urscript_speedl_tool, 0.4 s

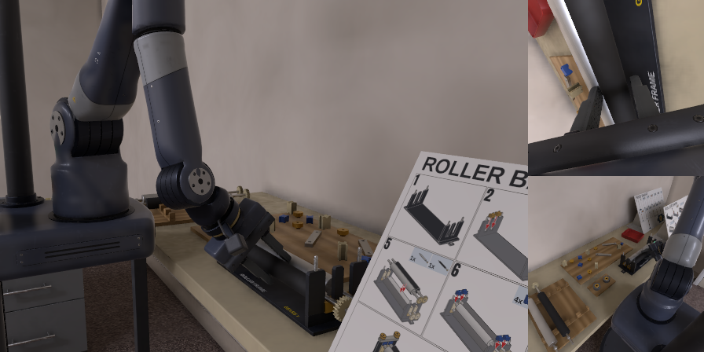R 20 293 783, 62 71 35, -61 71 -35, 39. Base. Camera 337, 0 17 99, 100 0 0

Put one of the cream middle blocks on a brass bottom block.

speedl(in_tool([-0.003, -0.026, -0.095, -0.07, -0.14, -0.15]), a=5)
rq_move(182)
set_base([0.000, 0.000, 0.000])
